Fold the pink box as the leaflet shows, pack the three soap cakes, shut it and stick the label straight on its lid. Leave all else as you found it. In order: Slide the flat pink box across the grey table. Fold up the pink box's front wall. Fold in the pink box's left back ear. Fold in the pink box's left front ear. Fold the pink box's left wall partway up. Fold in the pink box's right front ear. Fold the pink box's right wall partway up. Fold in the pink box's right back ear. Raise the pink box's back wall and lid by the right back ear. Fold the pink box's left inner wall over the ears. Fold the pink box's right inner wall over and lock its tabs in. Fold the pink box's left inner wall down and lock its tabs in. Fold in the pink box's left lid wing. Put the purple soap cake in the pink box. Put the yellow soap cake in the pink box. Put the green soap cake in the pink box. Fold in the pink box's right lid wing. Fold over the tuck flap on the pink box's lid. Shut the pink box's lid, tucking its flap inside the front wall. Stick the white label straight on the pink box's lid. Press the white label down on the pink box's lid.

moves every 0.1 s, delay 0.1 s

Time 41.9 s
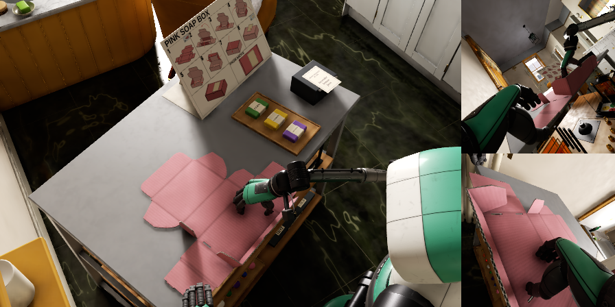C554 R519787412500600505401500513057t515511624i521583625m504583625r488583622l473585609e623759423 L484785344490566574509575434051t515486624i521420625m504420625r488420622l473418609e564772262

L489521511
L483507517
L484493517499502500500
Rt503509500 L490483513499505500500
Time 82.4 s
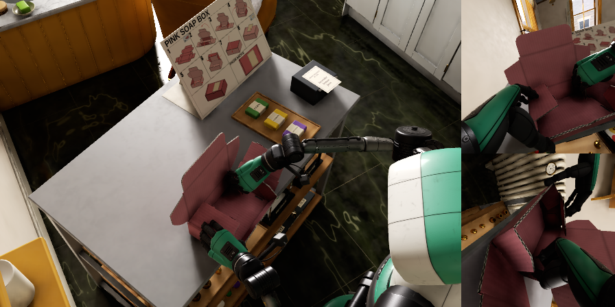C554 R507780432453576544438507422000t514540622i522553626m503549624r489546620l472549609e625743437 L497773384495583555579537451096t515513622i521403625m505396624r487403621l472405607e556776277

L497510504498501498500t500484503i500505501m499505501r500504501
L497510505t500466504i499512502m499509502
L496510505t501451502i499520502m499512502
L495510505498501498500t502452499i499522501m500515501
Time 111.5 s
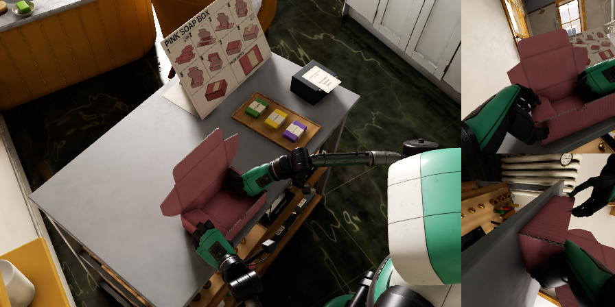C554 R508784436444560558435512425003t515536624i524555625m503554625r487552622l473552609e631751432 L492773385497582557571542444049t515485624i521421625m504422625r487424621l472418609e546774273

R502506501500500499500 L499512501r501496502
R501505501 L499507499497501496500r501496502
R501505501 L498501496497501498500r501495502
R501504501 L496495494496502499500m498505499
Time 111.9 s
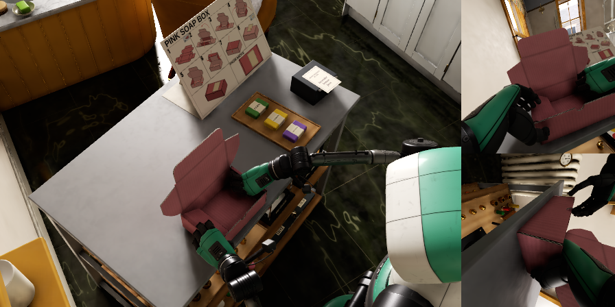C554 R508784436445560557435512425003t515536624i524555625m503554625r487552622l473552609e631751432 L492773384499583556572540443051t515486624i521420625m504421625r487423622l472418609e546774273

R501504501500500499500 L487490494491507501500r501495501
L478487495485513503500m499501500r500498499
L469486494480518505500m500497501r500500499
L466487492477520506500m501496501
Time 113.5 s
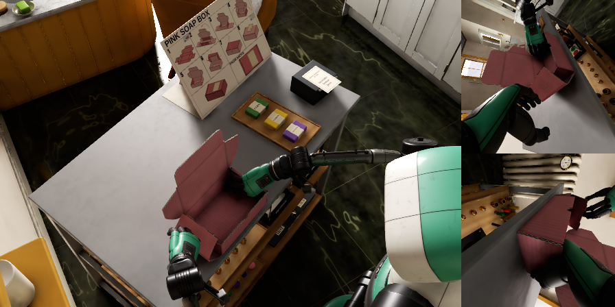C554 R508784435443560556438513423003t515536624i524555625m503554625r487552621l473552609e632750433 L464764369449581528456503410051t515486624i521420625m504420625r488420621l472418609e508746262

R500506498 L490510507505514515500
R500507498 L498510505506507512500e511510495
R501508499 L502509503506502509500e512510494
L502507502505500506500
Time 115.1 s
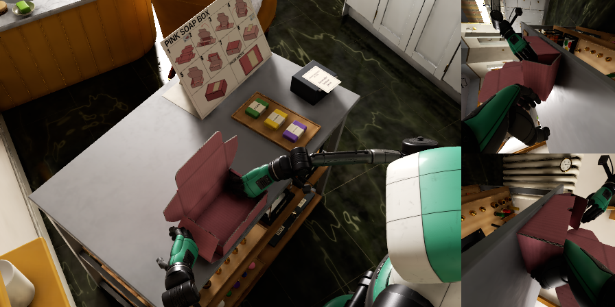C554 R507785435442560555439512422003t515536624i524554625m503554624r487552621l473552609e631750433 L461768372437563545441499419051t515486624i521420625m504420625r488420621l472418609e512750260

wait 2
L503501506500501500500
L507500511
L511500515501501499500
L513500518501501499500
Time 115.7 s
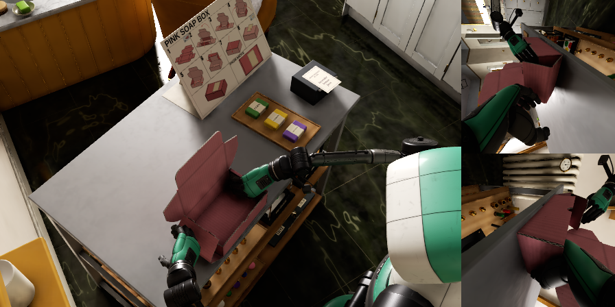C554 R507785435442560555438512422003t515536624i524554625m503554624r487552621l473552609e631750433 L462768374437562546440499420051t515486624i521420625m504420625r488420621l472418609e512750261

L513499519
L512498519
L510499516
L508500512
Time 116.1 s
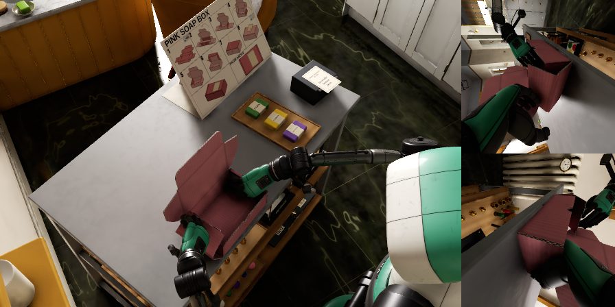C554 R507785435442560555438512422003t515536624i524554625m503554624r487552621l473552609e631750433 L469767382438562547440500420051t515486624i521421625m504420625r488420621l472418609e512753267

L504500507
hold
L499501501i500498500
hold
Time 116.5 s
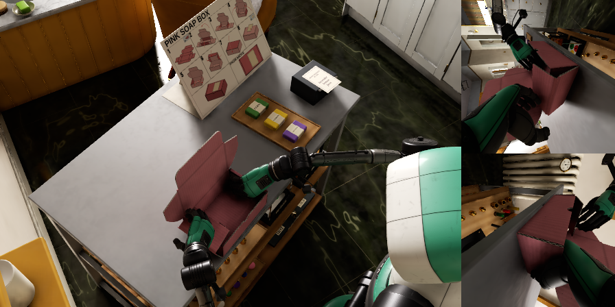C554 R507785435442560555439512422003t515536624i524554625m503554624r487552621l473552609e631750433 L471767385438562547440500420051t515486624i521420625m504420625r488420621l472418609e512754269

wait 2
L498502502
L497502502i501499501
L498502502
hold
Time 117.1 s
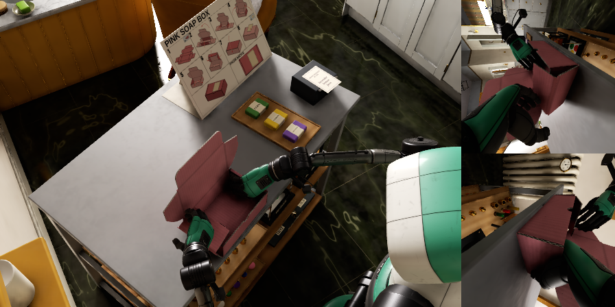C554 R507785435442560555438512422003t515536624i524554625m503554624r487552621l473552609e631750433 L470767385438562547440500420051t515486624i521420626m504420625r488420621l472418609e512754269

hold
hold
L503501507
L507502513i500500499
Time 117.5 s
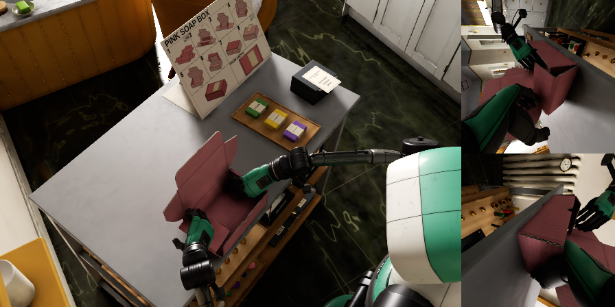C554 R507785435442560555438513422003t515536624i524554625m503554624r487552621l473552609e631750433 L471767386438562547440500420051t515486624i521420626m504420625r488420621l472418609e512754270

L512503518
L514505521
L512509518
L508513513
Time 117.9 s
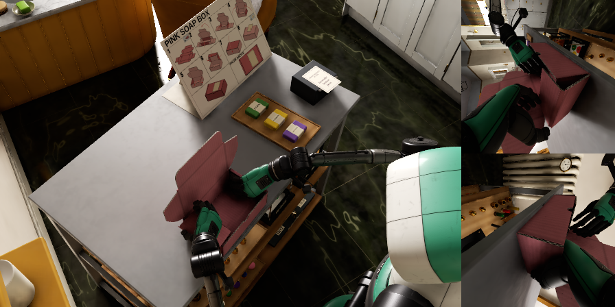C554 R507785435442560555438512422003t515536624i524554625m503554624r487552621l473552609e631750433 L476769393438563547440500420051t515486624i521420625m504420625r488420621l472418609e513757276

L504514507
L501513503i499499500
hold
Lt504498501i501498501
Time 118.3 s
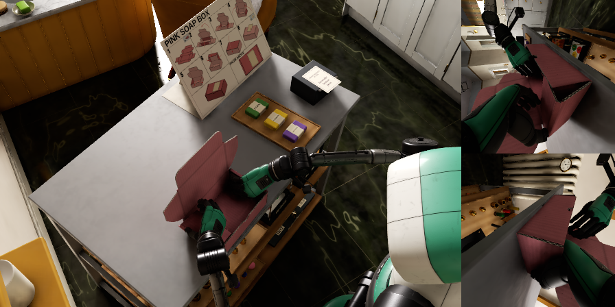C554 R507785435442560555438513422003t515536624i524554625m503554624r487552621l473552609e631750433 L478772395437562548440500420052t511487624i519421625m504420625r488420621l472418609e515758276

L498509502
Lt507498501i502497501
hold
Lt508501501i503493501m500496501r500496500l500497500
L497506501t509507501i504486500m500491500r500491500l501494500
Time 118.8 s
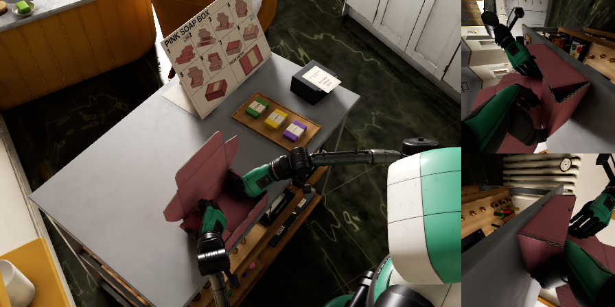C554 R507785435442560555438512422003t515536624i524554625m503554624r487552621l473552609e631750433 L478772395437561548440500420052t511488624i519421625m504420625r488419621l472417609e515758276

L496504499500501498500t510509501i504484500r500491500
L495502498501501497500t510509500i503487499m500494500
R501513500500500499500 L495498496503500497500t507505500l500497499
L495497496504500497500t500501500i499499500m500501500r500501500l500499500
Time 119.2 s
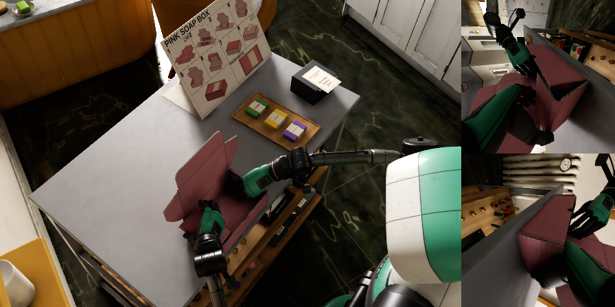C554 R507785435442560555438512422003t515536624i524554625m503554624r487552621l473552609e631750433 L477771394439562549439504421075t521498625i523405625m504411625r488411621l473411609e514758275

L495500496505500496500t496491500i498506501m500503500r500499500l499498499
L495503496507500494500t495480500i498512501m500505500
L496505497508500493500t497471497i498516500m500507499r500504500l500502500
L497506498509500493500t500479498i499510500m500505499
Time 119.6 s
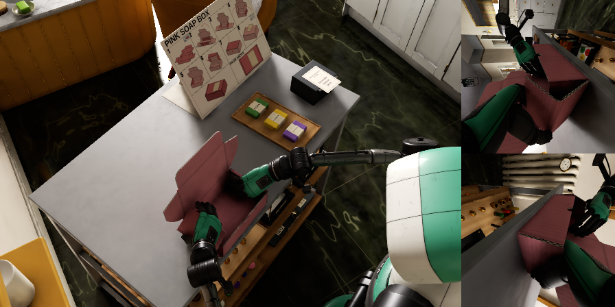C554 R507785435442560555438512422003t515536624i524554625m503554624r487552621l473552609e631750433 L475771392443562554440514421063t516492625i521412626m504415625r488410621l472410609e515758272

L499509500510501492500t501484498i500506499m500506499r500507500l500506501
L499510501510501492500t504490499i501501500m500503500r500502500l500507500
L499510502508501493500t506492500i501499500m500501501
Lt507494500i501496500r500501500
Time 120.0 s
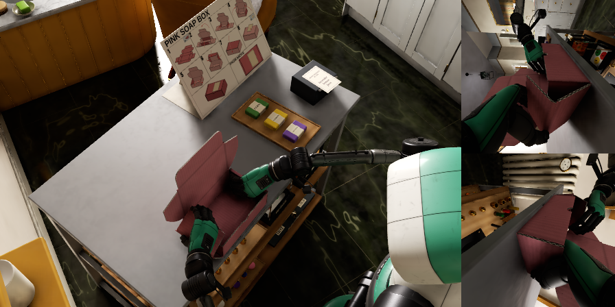C554 R507785435442560555438512422003t515536624i524554625m503554624r487552621l473552609e631750433 L474772390449559563444532424057t511491624i521417625m504421624r487411622l473418609e518759268

L501508504502502498500t507495500i500497500m500498500r499501500
Lt507496501
Lt506495501m500499500r500501500
Lt505495501r501500500
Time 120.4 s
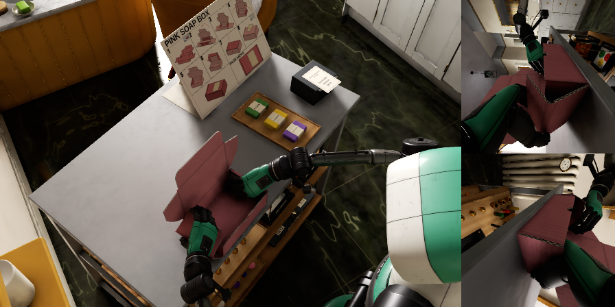C554 R507785435442560555438512422003t515536624i524554625m503554624r487552621l473552609e631750433 L475774391451559564443534425063t515495624i520414625m504419625r486411622l473419609e519760269

Lt502495500
L500502502t503491500
L501502503t504477498i500507500m500503499
L502502505t505463495i500514500m500507499r500502500
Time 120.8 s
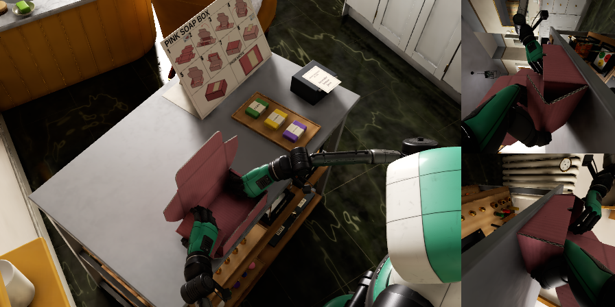C554 R507785435442560555438512422003t515536624i524554625m503554624r487552621l473552609e631750433 L475774391451559564443534425063t515495624i520414625m504419625r487410622l473419609e519760269

L503502506501500499500t506455489i500519498m500510498r500504500
L504503507502501499500t506456490i500516499m500507499r500505500
L505503508502501499500t506460491i500511499m500506499l500503500
L506504508t507467494i500503501m500503500
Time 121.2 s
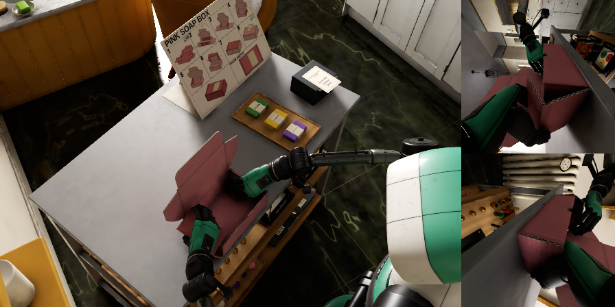C554 R507785435442560555438512422003t515536624i524554625m503553624r487552621l473552609e631750433 L475774392450559564444535425052t514491624i520424624m505425624r487411622l473419609e519760269

L506505509t508475497i501497501m499500500r500503500
L506506509499503501500t509481498i501495501m499499500r500502500
L505508507495503504500t509484499m499499500r499501500
L503510506491502507500t508487500m500499501
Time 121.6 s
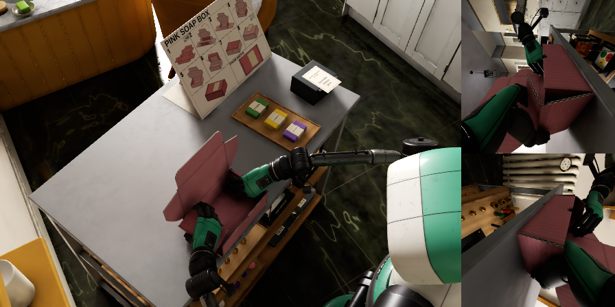C554 R507785435442560555438512422003t515536624i524554625m503553624r487552621l473552609e631750433 L477774394448560562443530423058t513493624i520416625m504423624r487410622l473421609e518760271

L502510505489502508500t509484499i500503500r500501500
L502507504489502508500t509476498i500506500m500502500
L501506502491501507500t508470496i500510500m499504499r500502500
L501506502493501506500m499505499
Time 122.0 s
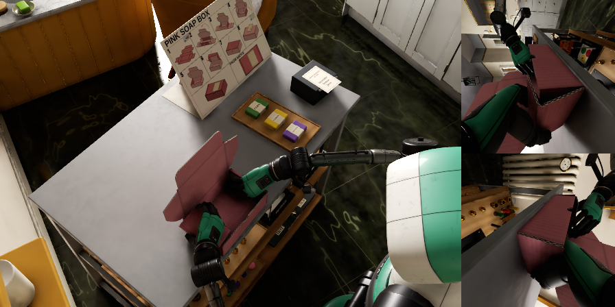C554 R507785435442560555438512422003t515536624i524554625m503553624r487552621l473552609e631750433 L477776394441562552440510420055t516491624i520418625m504423625r486410622l473421609e516759274

L501505502496501503500t507475497i500506500m500504499r500503500
Lt506478497i500502500m500502499
Lt506482498i501500500m500501499
Lt506484499i501499501m499500500
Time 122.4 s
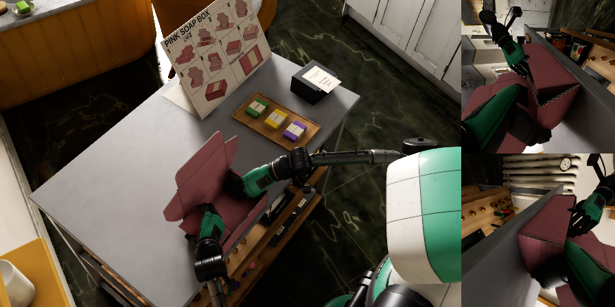C554 R507785435442560555438512422003t515536624i524554625m503553624r487552621l473552609e631750433 L477777394439562550440505420054t517490624i520419625m504424624r486412622l473421609e516759275

Lt505486499m499500500
Lt504490499i500501500r500501500
L501503503t501496500m500501500
L501502503501501499500t499500500i500501499m501500500r500499500l500499500
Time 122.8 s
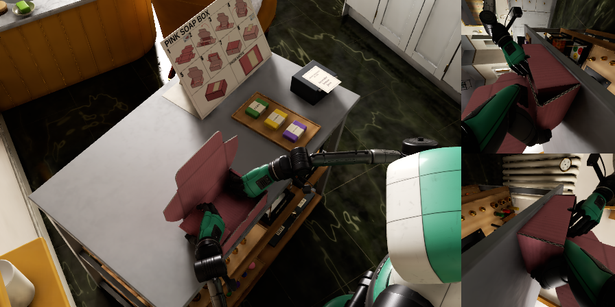C554 R507785435442560555438512422003t515536624i524554625m503553624r487552621l473552609e631750433 L477777395440562550440505420056t517492624i520417625m504423624r486412622l473421609e516759275

L501501503502501498500t500501500i500499500m501499500r500498500l500498500
L500501502502500498500i500498500m500497500r500497500l500497500
L500499503503500497500t501500500i500497500m500497500r500497500l500497500
L501498504505500496500t501503500i500495500m500492500r500494500l500493500
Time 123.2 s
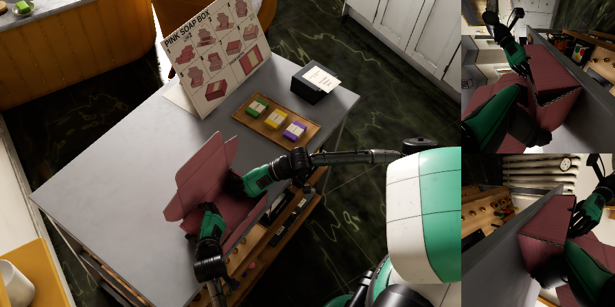C554 R507785435442560555438512422003t515536624i524554625m503553624r487552621l473552609e631750433 L478777395441563551440508421061t516495624i520416625m504422625r486410622l473419609e516759275

L501497504506500496500t500509500i500488500m500486500r501490500l500488499
L502497504506501496500t499512500i501484500m500484501r501490500l500487498e505504499
L502497504506501495500t499511499i501491500
L501496505507500495500t499507499i500498500m500494500r501499500l500495498
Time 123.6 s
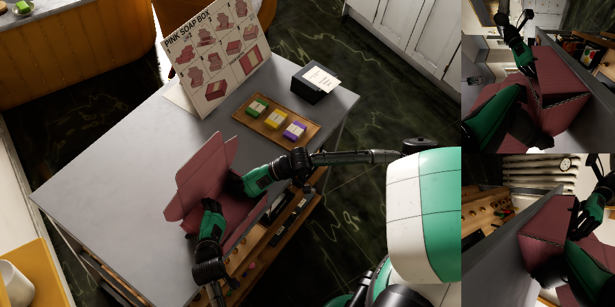C554 R507785435442560555438512422003t515536624i524554625m503553624r487552621l473552609e631750433 L479775397445561557440519422087t516506624i521401625m504406625r487399622l472406607e517760274

L501496505507500495500t499502500r501502500
L501496504507500494500r500504500
L501496504507500494500t499497501i500501500
L501495504507500494500t499496501r500502500
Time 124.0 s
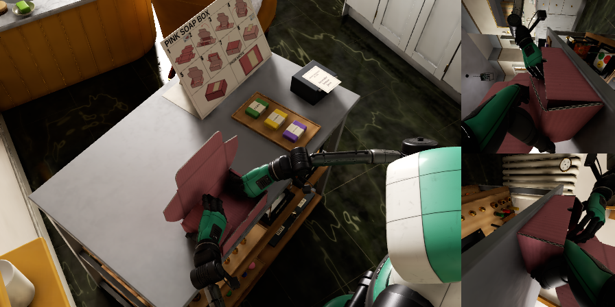C554 R507785435442560555438512422003t515536624i524554625m503553624r487552621l473552609e631750433 L480772398451559564443534425093t515511623i521402625m504403625r487401622l472402606e519761274

L500495502509500493500t500495501
L498495499511500491500t500495501
L496496498511500491500t500495501
L497496499510500493500t500495501
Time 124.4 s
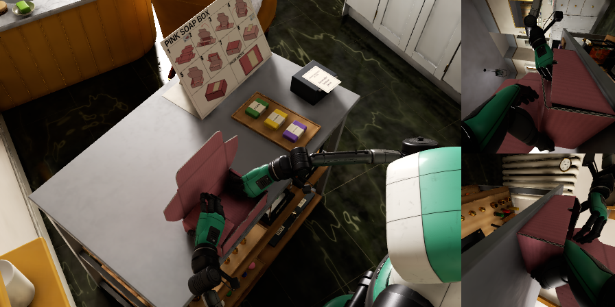C554 R507785435442560555438512422003t515536624i524554625m503553624r487552621l473552609e631750433 L480770398458554573448551432089t515507624i521403625m504403625r488402622l472402606e522763273

L498499500506500496500
Lt500495501
hold
hold
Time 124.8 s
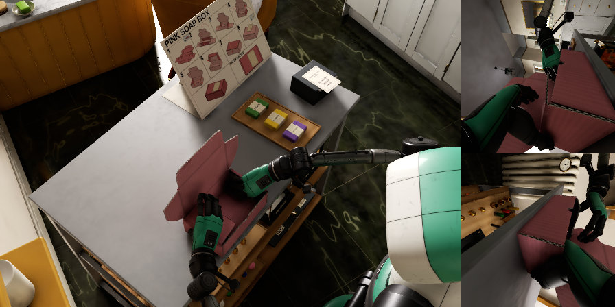C554 R507785435442560555438512422003t515536624i524554625m503553624r487552621l473552609e631750433 L480769398459551576449556435088t515506624i521403625m504403625r488402622l472402606e525765274

Lt500496501
Lt500496501
Lt500499500i500507500m500506500r500505500l500505502
L498502500t501500500i500512500m500512500r500511500l500510503
L497502499t500501500i500513500m500512500r500512500
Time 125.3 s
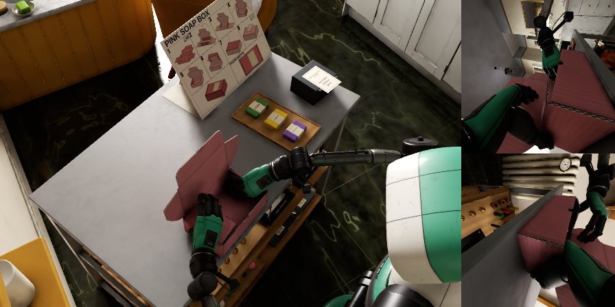C554 R507785435442560555438512422003t515536624i524554625m503553624r487552621l473552609e631750433 L480769398459551576449556435084t515506624i521407625m504406625r488405622l472405607e525765274

L496503498i500512500m500512500r500512500l500509502
L496503498499500500500t500493501i500501500m500498500r500504500l500503501
L497504499498500500500t501479502i500504500m500499500
L498504500498500501500t502464500i500510499m500502499r500499500
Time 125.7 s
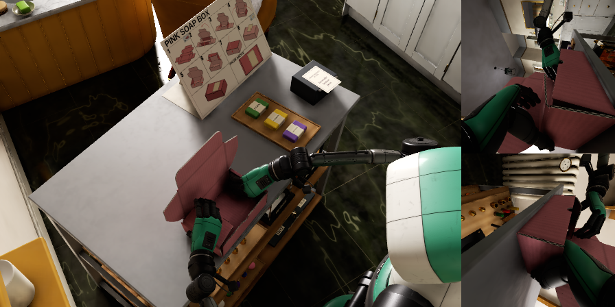C554 R507785435442560555438512422003t515536624i524554625m503553624r487552621l473552609e631750433 L479770396459552575449555434073t515505625i521417625m504415625r488417622l472414610e524765273

L498503500498500501500t502458497i500517499m500508499
L498503500498500502500
L500504502497500502500t505467491i500516497m500512499r500505500l500505500
L502505503495501503500t507466487i500521494m500520497r500511500l500511500
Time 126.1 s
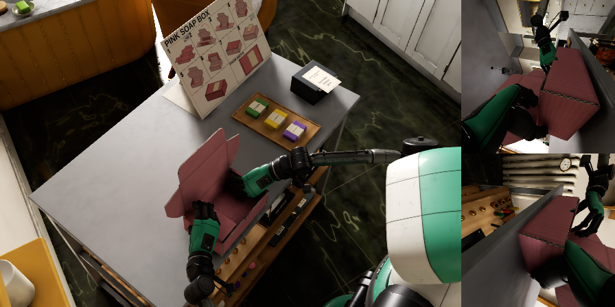C554 R508785435442560555439512422003t515535624i524554625m504553624r488551621l473552609e632749433 L477771395457553573448552432037t512479626i521431625m504421624r488416622l472414610e523764272

L503505504493501505500t506476492i500516497m500517499r500516500l500515499
L505506506491501506500t506489496i500506499m500508500r500517500l500516499
L505507506489501507500t507497499i499499501m500499502r500513500l500512500
L505508506488501508500t507498500i500495502m500496502
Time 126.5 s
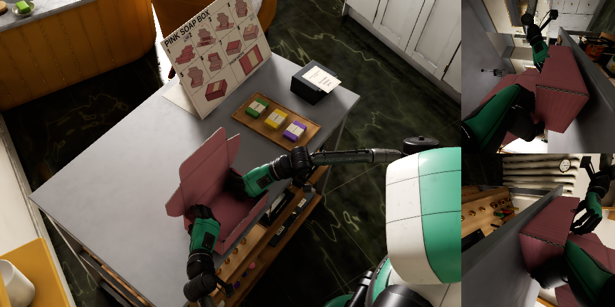C554 R508785435441560555439512422003t515535624i524554625m504553624r488551621l473552609e632749433 L477773395452557567444539427020t511475623i521443623m504439623r487434622l472432609e519760271

L505507506488501509500t506498500i500494502m500496501
L504508506487501509500t504497500
L503509505488500509500t502497500m500498500
L502509504489500508500t502497500i500499500
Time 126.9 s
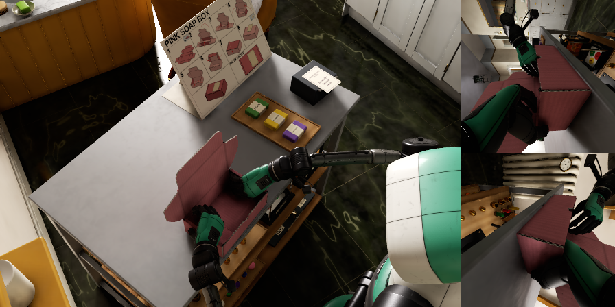C554 R507785435442560556438512422003t515535624i524554625m503553624r487552621l473552609e631750433 L478775396446561558440520422032t515482624i521437625m504435625r488439622l472436610e516759273

L501509503491500506500i500499500
L500507502494500504500t502497500i500499500
hold
Lt501498500
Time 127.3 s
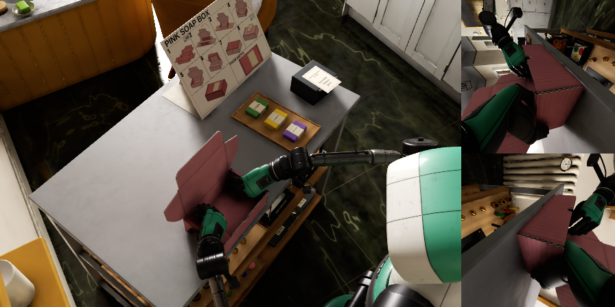C554 R508785435442560556438513422003t515535624i524554625m503553624r487552621l473552609e631750433 L478777396439562550439504421034t514483624i521436625m504433625r488439622l472437610e515759276

L500504501499500499500
Lm500499501
hold
Li500499501
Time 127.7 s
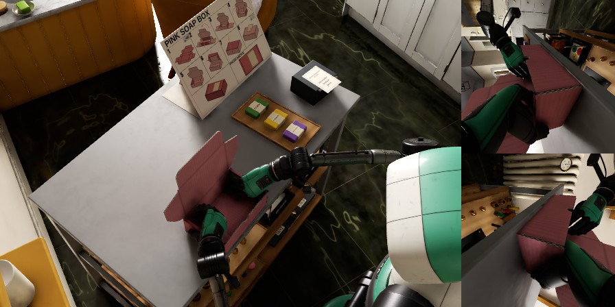C554 R508785435442560556438513422003t515535624i524554625m503553624r487552621l473552609e631750433 L479777396439562549439504421035t514484625i521435625m504432626r488439622l472437610e515759276

L499503501t500499500i500499500
L498503500499500500500t500501500i500501500m500501499
L498503499t500499500
L497502498498500501500
L497503498498499501500t500499500
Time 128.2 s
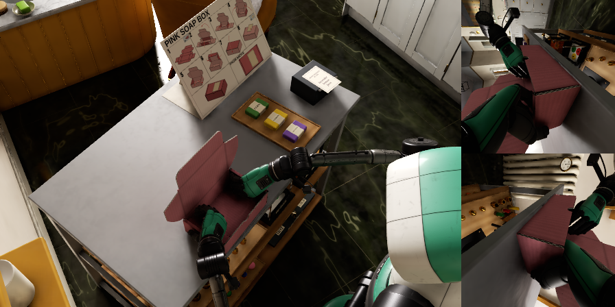C554 R508785435442560556438513422003t515535624i524554625m503553624r487552621l473552609e631750433 L478778395439562549439502421034t514484625i520435625m504433625r488439622l472437610e515758275

L497504498498499500500
L497505498t500499500
L497507499498500499500t500497500
L497509500498500498500i500502499
